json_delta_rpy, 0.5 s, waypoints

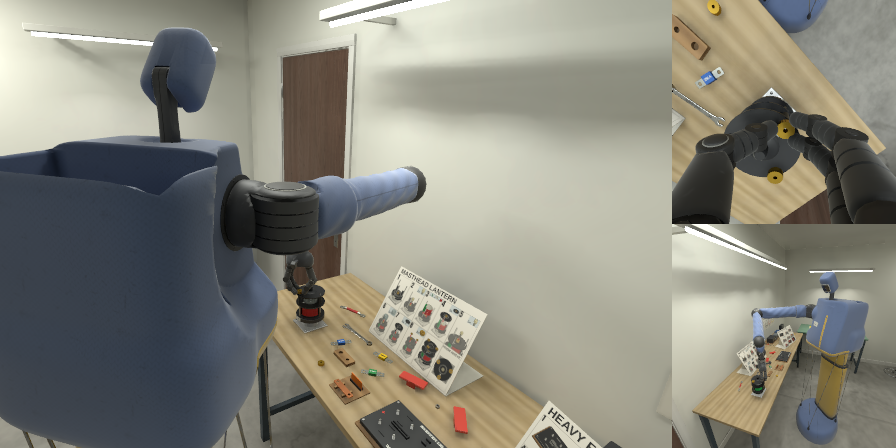R 701 -66 1028, 1 0 -100, 7 100 0, 13, tips 0 -19 176, 15 16 178, -15 16 178. Base. Camera -627 -501 1780, 92 21 -32, 23 -97 3

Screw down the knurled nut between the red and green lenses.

{"arm": {"position": {"x": -2.4, "y": 1.5, "z": 0.0}, "rotation": {"roll": 0.4, "pitch": 0.2, "yaw": -56.6}, "grip": 0.00, "thumb": {"thumb_x": 0.0, "thumb_y": 9.9, "thumb_z": -3.6}, "index": {"index_x": 0.0, "index_y": -5.1, "index_z": -1.9}, "middle": {"middle_x": 0.0, "middle_y": -6.2, "middle_z": -2.2}}, "base": {"forward": -0.1, "left": -0.2, "turn_left": 0.0}}
